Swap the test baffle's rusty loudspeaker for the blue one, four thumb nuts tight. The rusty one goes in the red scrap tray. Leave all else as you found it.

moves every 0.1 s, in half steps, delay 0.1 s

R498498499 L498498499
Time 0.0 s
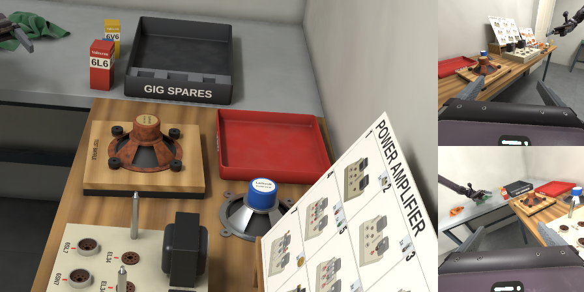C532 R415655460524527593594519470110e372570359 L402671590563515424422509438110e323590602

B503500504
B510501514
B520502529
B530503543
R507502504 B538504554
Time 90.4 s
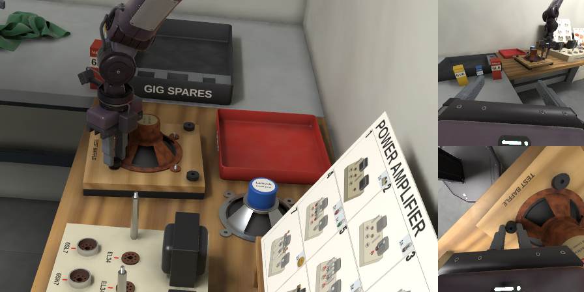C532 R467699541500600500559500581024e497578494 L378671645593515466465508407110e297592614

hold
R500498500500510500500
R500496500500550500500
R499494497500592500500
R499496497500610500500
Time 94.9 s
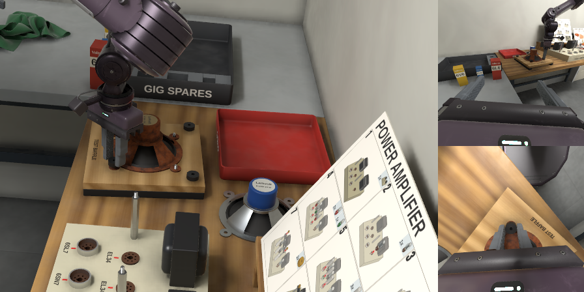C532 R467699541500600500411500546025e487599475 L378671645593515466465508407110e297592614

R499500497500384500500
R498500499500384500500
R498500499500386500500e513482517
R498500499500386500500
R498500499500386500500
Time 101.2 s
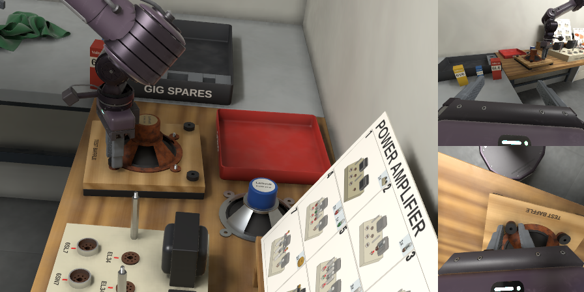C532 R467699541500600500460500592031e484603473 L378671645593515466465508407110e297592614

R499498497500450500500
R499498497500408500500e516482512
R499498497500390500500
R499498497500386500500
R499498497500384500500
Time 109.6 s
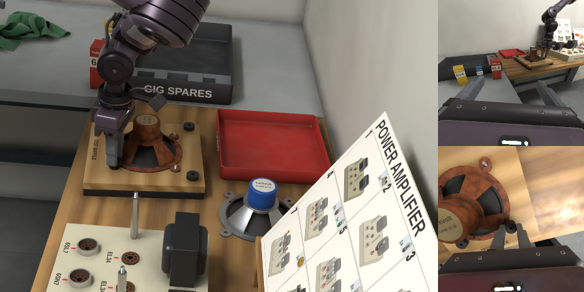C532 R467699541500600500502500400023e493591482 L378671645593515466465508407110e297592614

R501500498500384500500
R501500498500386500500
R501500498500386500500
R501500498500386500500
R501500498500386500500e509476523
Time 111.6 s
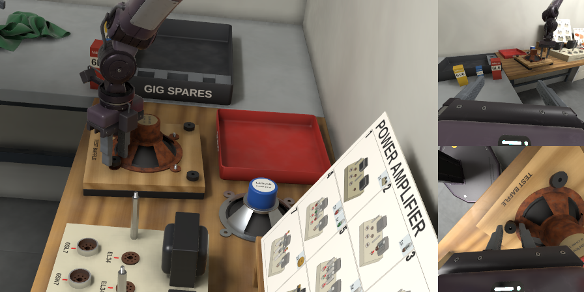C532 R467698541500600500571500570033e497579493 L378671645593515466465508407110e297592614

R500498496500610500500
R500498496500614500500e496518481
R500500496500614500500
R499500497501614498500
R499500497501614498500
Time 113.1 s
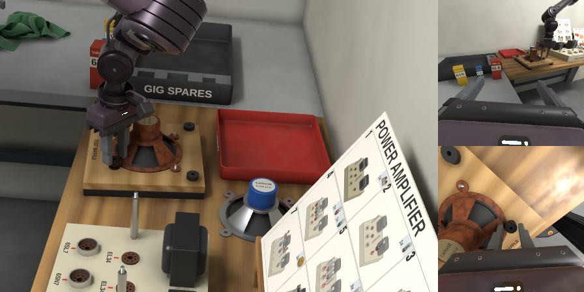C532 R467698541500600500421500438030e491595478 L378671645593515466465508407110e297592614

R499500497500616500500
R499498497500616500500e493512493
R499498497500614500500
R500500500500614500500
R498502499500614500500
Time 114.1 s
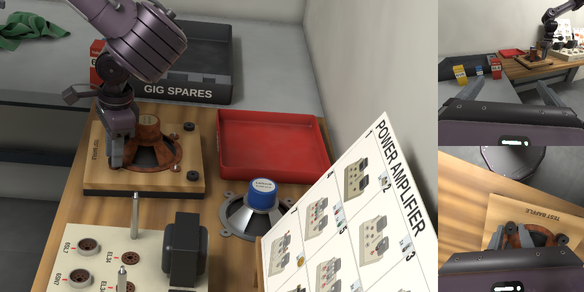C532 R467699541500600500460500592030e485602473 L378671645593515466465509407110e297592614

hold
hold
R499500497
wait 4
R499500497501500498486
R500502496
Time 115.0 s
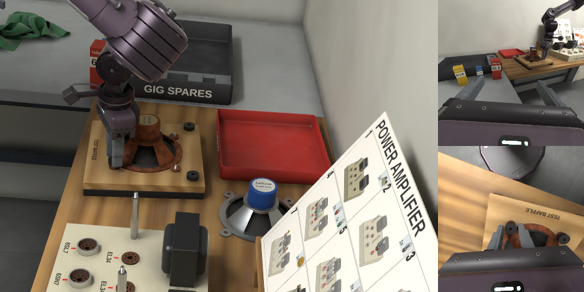C532 R467699541500600500460500592030e485602473 L378671645593515466465508407110e297592614

hold
hold
hold
hold
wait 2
R501498498500474500500
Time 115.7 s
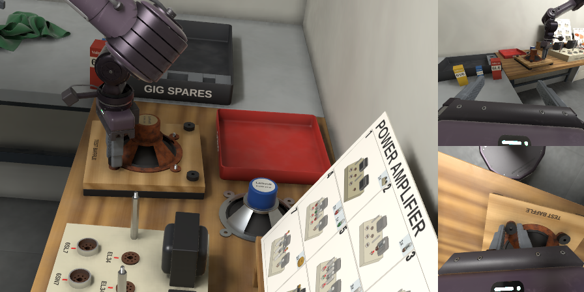C532 R467699541500600500460500592025e485602473 L378671645593515466465508407110e297592614

R501498498500428500500
R501498498500396500500
R501498498500386500500
R499498497500384500500e515482517
R499498497500386500500
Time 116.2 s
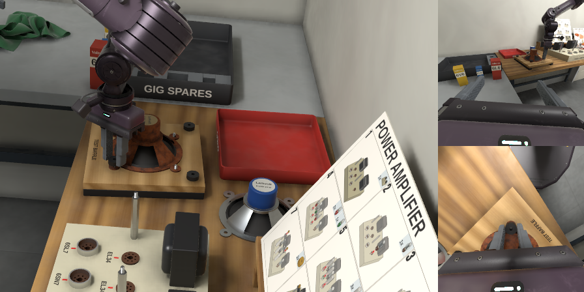C532 R467699541500600500407500536025e488599475 L378671645593515466465509407110e297592614

R499498497500386500500
R499498497500386500500
R499498497500384500500e513482517
R499498497500384500500
R499498497500386500500
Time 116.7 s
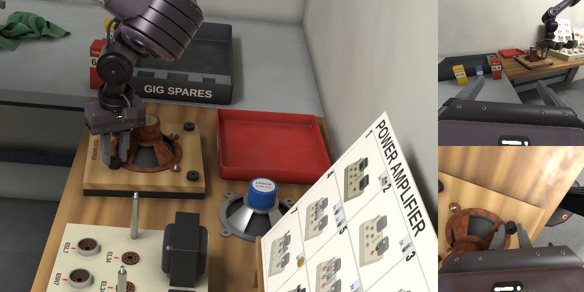C532 R467699541500600500425500433025e491594479 L378671645593515466465508407110e297592614

R499498497500386500500
R499498497500386500500e510480521
R499498497500384500500
R499498497500384500500
R499498497500386500500
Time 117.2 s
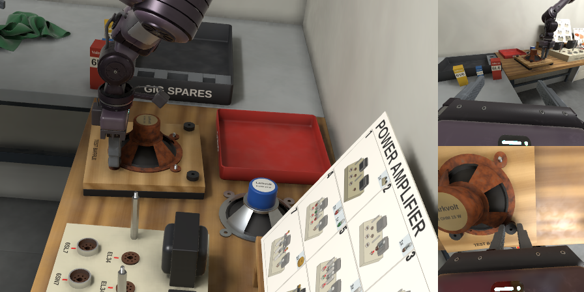C532 R467699541500600500525500403025e494589483 L378671645593515466465508407110e297592614

R499498497500386500500
R499498497500386500500e509478523
R499498497500386500500
R499498497500386500500
R499498497500384500500
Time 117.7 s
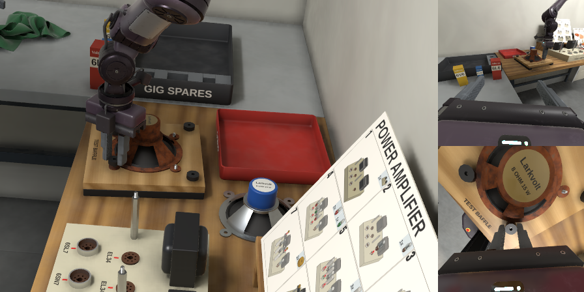C532 R467699541500600500597500477025e496584488 L378671645593515466465508407110e297592614

R500498496500384500500
R499500497502386501500e506474528
R499500497502386501500
R499496497500412500500e501490513
R500494496500458500500
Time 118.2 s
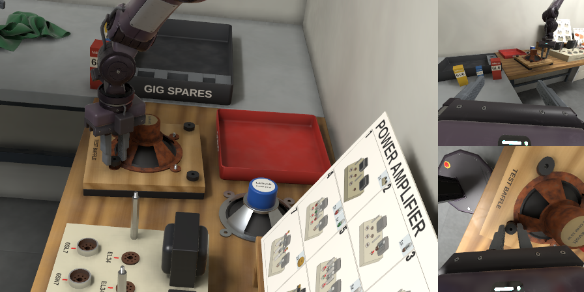C532 R467699541500600500567500574025e497579493 L378671645593515466465508407110e297592614

R500494496e500504493
Re499506494
hold
hold
hold
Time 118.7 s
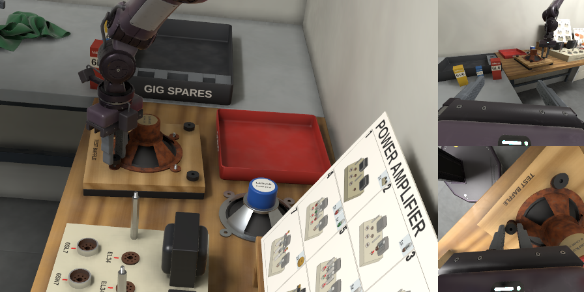C532 R467698541500600500559500580025e497579492 L378671645593515466465509407110e297592614

R499494497
R497488493
R486486481
R474490467
R469498459
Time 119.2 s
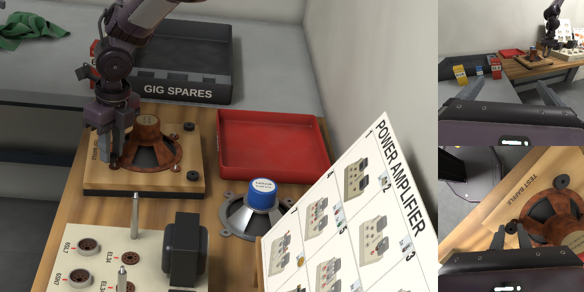C532 R464696537500600500560500580025e497578489 L378671645593515466465508407110e297592614

R468504461
R479514473
R491522487
R498522496
R499516497
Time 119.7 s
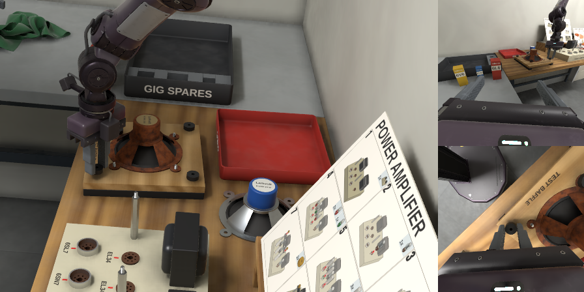C532 R459700532500600500560500580025e497581487 L378671645593515466465508407110e297592614

R499508497
hold
hold
R499500497500500500510
R499500497500500500506
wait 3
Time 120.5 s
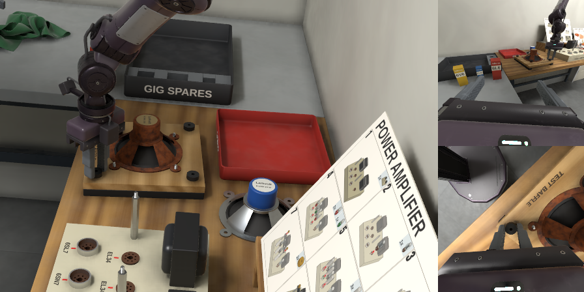C532 R459701532500600500560500580025e496582487 L378671645593515466465508407110e297592614

hold
hold
hold
R501496498500512500500
R501490498500536500500
R499484497500566500500
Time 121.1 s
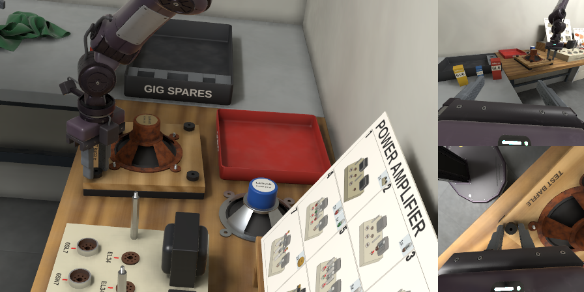C532 R459700532500600500565500576031e496582486 L378671645593515466465508407110e297592614

R499478497500592500500
R500476504500608500500e499504483
R496482514500614500500
R495488523500614500500
R494492532500616500500
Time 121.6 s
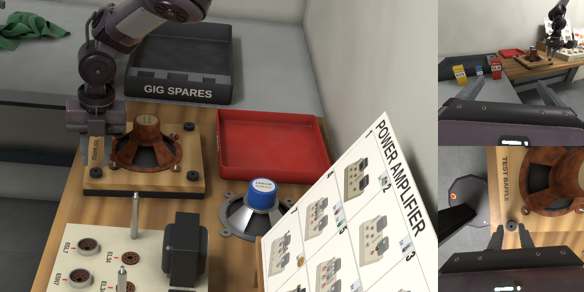C532 R459695534499600500600501492031e495585482 L378671644593515466465509407110e297592614

R494492536500616500500
R492492535500614500500
R493494533500614500500e490522527
R492494535500614500500
R492492535500616500500
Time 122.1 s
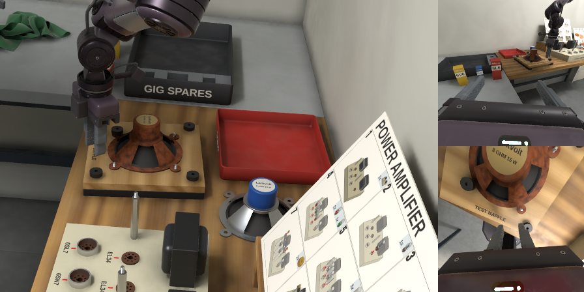C532 R457693544500600500539500408031e493592487 L378671645593515466465508407110e297592614

R492492535500616500500
R493494533500614500500
R495494535500614500500
R502496534500614500500e486520526
R510498533500614500500
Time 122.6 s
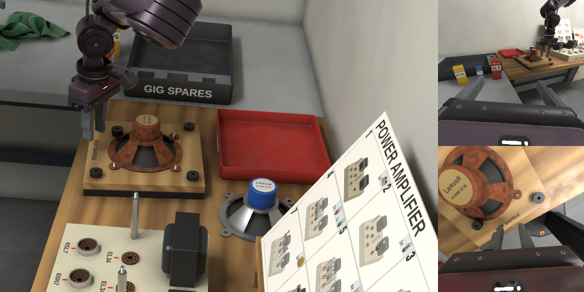C532 R455692554500600500437500423031e488599493 L378671645593515466465508407110e297592614

R516500531500614500500
R519500529500616500500
R519500529500616500500
R518502531500614500500e493506526
R521502530500614500500e496500528
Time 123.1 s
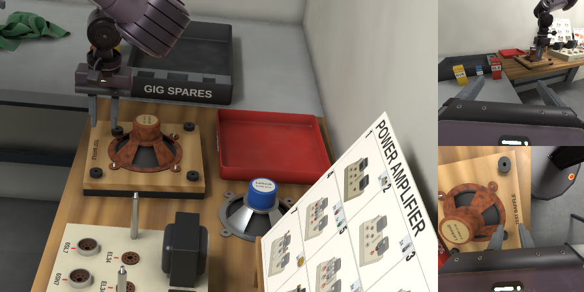C532 R459692564500600500402500521031e485604497 L378671645593515466465508407110e297592614

R523500531500614500500e489508524
R519500526500602500500e486514517
R513500520501578498500e487512513
R508500510501548498500e492508509
R503500502502520501500
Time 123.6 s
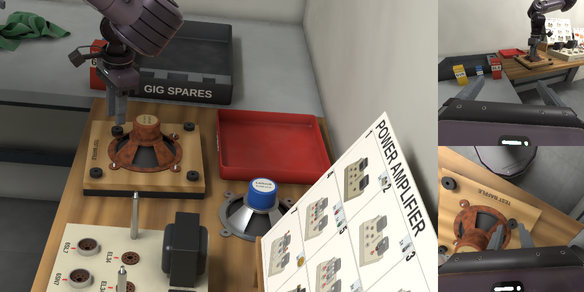C532 R464692571500600500455500589031e482606502 L378671645593515466465508407110e297592614

hold
R499498497500500500500
hold
hold
R501504498
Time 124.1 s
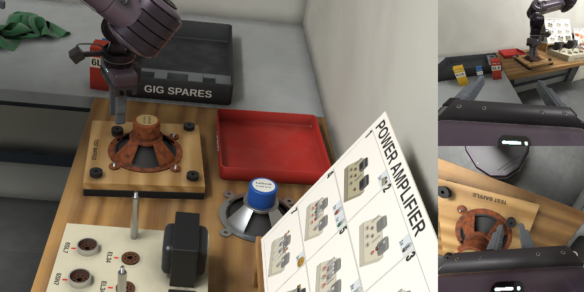C532 R464692572500600500460500592031e482606502 L378671645593515466465508407110e297592614

R501512498
R500520496
R500524496
R499522497
R499516497501500498500
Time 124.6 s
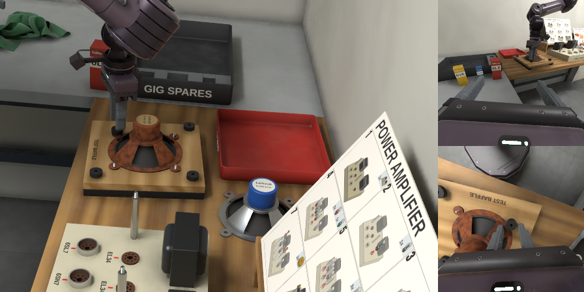C532 R465697572500600500460500592031e481608502 L378671645593515466465508407110e297592614

hold
R499500497
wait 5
R501498498
hold
hold
hold
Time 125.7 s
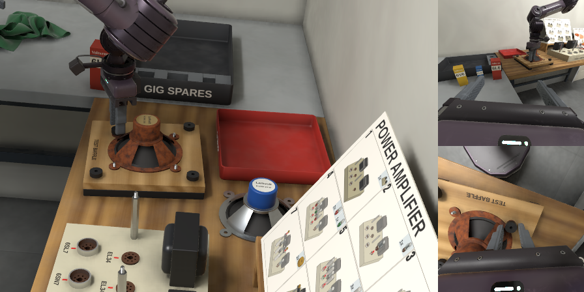C532 R465699572500600500460500592031e480608502 L378671645593515466465508407110e297592614

R499500497500500500486
R499502497
R499502497
R499500497500492500500
R499500497500452500500
R499500497500410500500
R499500497500390500492e515472517
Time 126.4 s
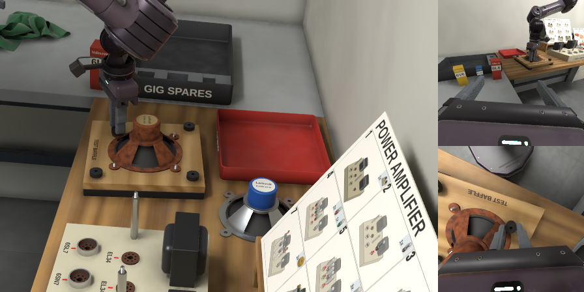C532 R465699572501600500438500579023e482606503 L378671645593515466465508407110e297592614

R499500497500386500500
R499500497500384500500
R499500497498384499500
R499500497498386499500
R499500497500386500500e511470524
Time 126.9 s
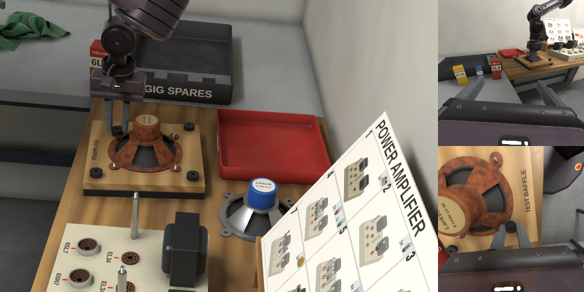C532 R464699572500600500402500482023e485599507 L378671645593515466465508407110e297592614

R499500497500386500500
R499500497500386500500
R499500497500386500500
R499500497500384500500
R499500497500384500500e505466529
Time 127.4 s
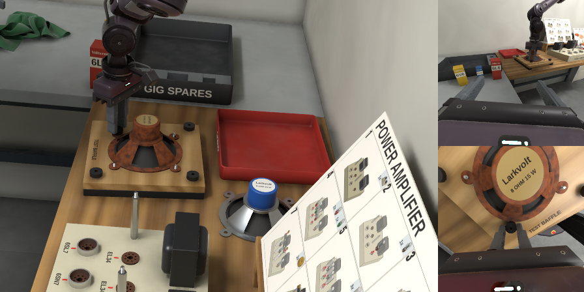C532 R464699572500600500470500404023e488591512 L378671645593515466465509407110e297592614

R499500497500386500500
R501500498500386500500
R501500498500386500500
R501500498501386498500
R501500498501386498500
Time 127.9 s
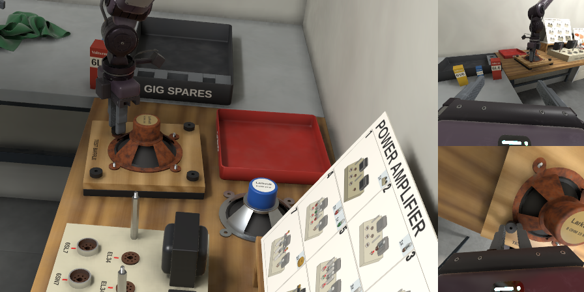C532 R464699572500600500571500430023e489582519 L378671645593515466465509407110e297592614

R501500498500384500500e495478523
R501500498500384500500e496490514
R501500498500386500500e498500503
R501498498500386500500e498502503
R499500497500386500500e497500505
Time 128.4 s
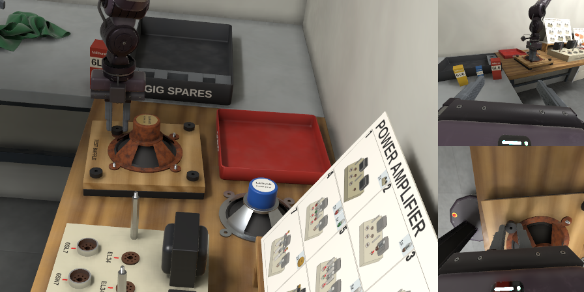C532 R464699572500600500595500531023e488579521 L378671645593515466465508407110e297592614

R499500497500394500500e497500505
R499500497500434500500e498506499
R499500497500476500500
hold
hold
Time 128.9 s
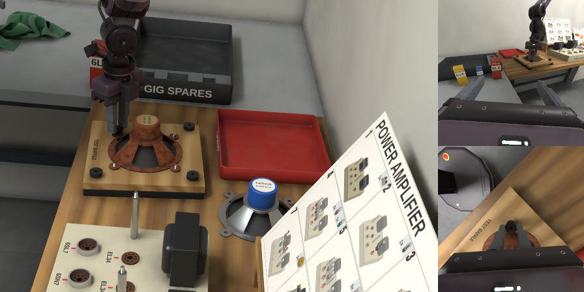C532 R465699572500600500559500581023e488579521 L378671645593515466465508407110e297592614

R499500497500500500510
R499500497500500500507
hold
hold
R501498498500508500500
R501496498500550500500
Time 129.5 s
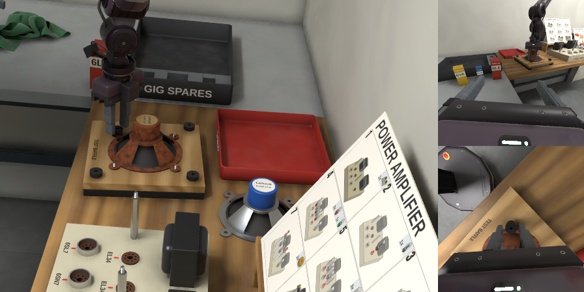C532 R464699572500600500560500580030e488580521 L378671645593515466465508407110e297592614

R499494497501592498500
R500496496501610498500
R499498497502614501500
R499500497502614501500
R499500497500614500500
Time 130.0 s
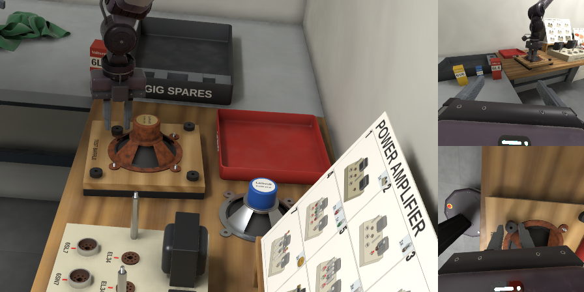C532 R464698572500600500600500503030e489588514 L378671645593515466465509407110e297592614

R499498497500614500500
R499498497500616500500
R502500497500616500500
R502500497500614500500e491524487
R499500497501614498500
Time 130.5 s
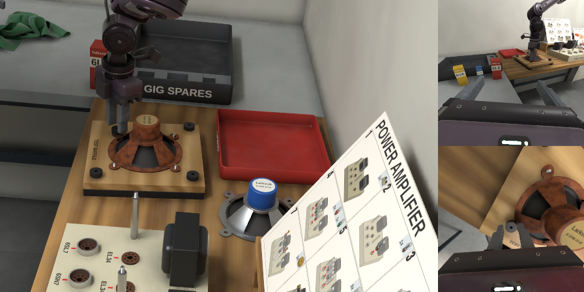C532 R465698572500600500549500413030e487596509 L378671645593515466465508407110e297592614

R498498499501614498500
R499498497500614500500
R499500497502614501500
R499500497500614500500
R499500497500614500500
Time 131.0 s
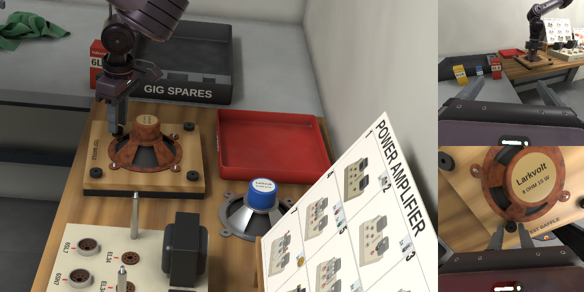C532 R464698572500600500445500416030e483604504 L378671645593515466465508407110e297592614

R499500497500614500500e485520493
R499500497500614500500
R499498497500614500500
R499498497501614498500
R501500498501614498500
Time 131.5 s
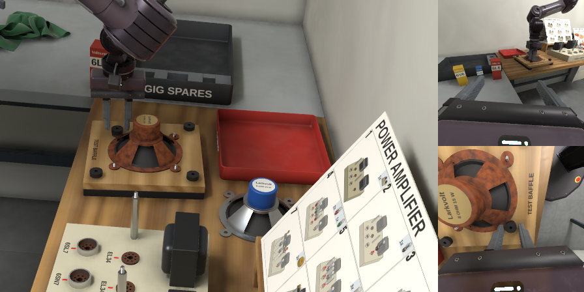C532 R464698572500600500400500510030e478610501 L378671645593515466465508407110e297592614

R501502498502616501500
R499502497502616501500
R499500497500606500500e482518498
R499500497500566500500
hold
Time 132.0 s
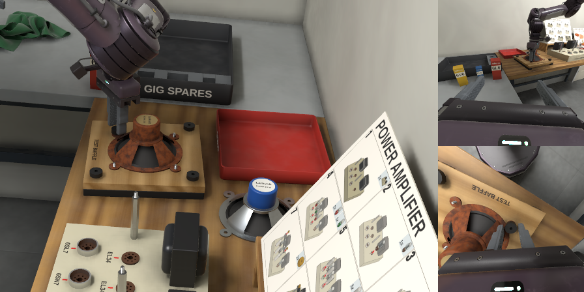C532 R464699572500600500456500590030e473616499 L378671645593515466465509407110e297592614

hold
hold
R501498498500500500486
hold
R499500497
hold
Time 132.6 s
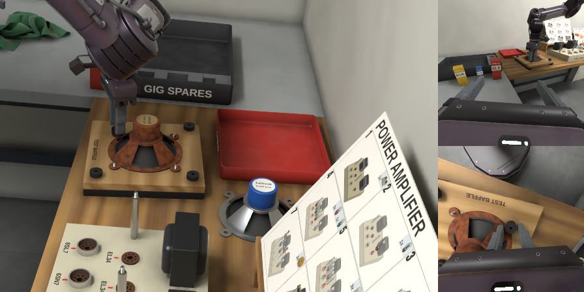C532 R465699572500600500460500592030e473616499 L378671645593515466465508407110e297592614

hold
hold
hold
hold
R501498498500474500500
R501498498500428500500
